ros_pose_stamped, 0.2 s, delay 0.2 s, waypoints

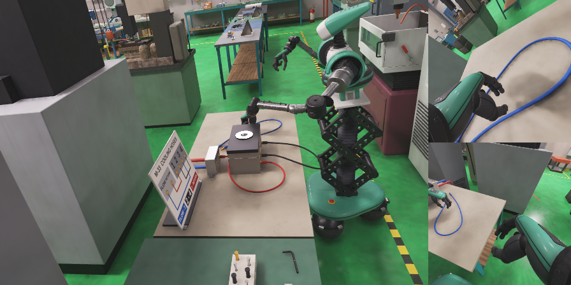R 369 -252 254, -2 49 -87, 100 4 0, 26, tips 15 26 124, 24 67 125, 6 67 125, -10 40 66, -21 39 60. L 558 233 41, 0 0 -100, -47 88 0, 28, tips 15 -25 124, 24 -68 125, 7 -68 125, -10 -40 66, -21 -39 60. Base. Camera 373 1997 880, 21 -87 -45, -98 -16 -14
right_pose: {position: {x: 0.3690, y: -0.2521, z: 0.2540}, orientation: {x: -0.671, y: -0.697, z: -0.174, w: 0.184}}
right_gripper: {position: 0.0259}
right_thumb: {thumb_x: 0.0154, thumb_y: 0.0262, thumb_z: 0.1242}
right_index: {index_x: 0.0240, index_y: 0.0674, index_z: 0.1252}
right_middle: {middle_x: 0.0065, middle_y: 0.0667, middle_z: 0.1249}
right_ring: {ring_x: -0.0102, ring_y: 0.0403, ring_z: 0.0659}
right_little: {little_x: -0.0212, little_y: 0.0389, little_z: 0.0598}
left_pose: {position: {x: 0.5584, y: 0.2330, z: 0.0412}, orientation: {x: -0.242, y: 0.970, z: -0.002, w: 0.000}}
left_gripper: {position: 0.0277}
left_thumb: {thumb_x: 0.0150, thumb_y: -0.0255, thumb_z: 0.1243}
left_index: {index_x: 0.0236, index_y: -0.0679, index_z: 0.1254}
left_middle: {middle_x: 0.0067, middle_y: -0.0685, middle_z: 0.1253}
left_ring: {ring_x: -0.0096, ring_y: -0.0403, ring_z: 0.0661}
left_little: {little_x: -0.0208, little_y: -0.0390, little_z: 0.0599}
base: {forward: 0.0000, left: 0.0000, turn_left: 0.000}

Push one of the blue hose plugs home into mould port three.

right_pose: {position: {x: 0.3686, y: -0.2527, z: 0.2546}, orientation: {x: -0.672, y: -0.694, z: -0.175, w: 0.187}}
right_thumb: {thumb_x: 0.0156, thumb_y: 0.0257, thumb_z: 0.1239}
right_index: {index_x: 0.0247, index_y: 0.0672, index_z: 0.1255}
right_ring: {ring_x: -0.0103, ring_y: 0.0405, ring_z: 0.0656}
right_little: {little_x: -0.0209, little_y: 0.0388, little_z: 0.0598}
left_pose: {position: {x: 0.5439, y: 0.2590, z: 0.0412}, orientation: {x: -0.244, y: 0.970, z: -0.004, w: -0.002}}
left_gripper: {position: 0.0278}
left_thumb: {thumb_x: 0.0152, thumb_y: -0.0257, thumb_z: 0.1246}
left_index: {index_x: 0.0237, index_y: -0.0681, index_z: 0.1250}
left_middle: {middle_x: 0.0068, middle_y: -0.0686, middle_z: 0.1254}
left_ring: {ring_x: -0.0097, ring_y: -0.0404, ring_z: 0.0654}
left_little: {little_x: -0.0206, little_y: -0.0390, little_z: 0.0600}
base: {forward: 0.0000, left: -0.0003, turn_left: 0.000}
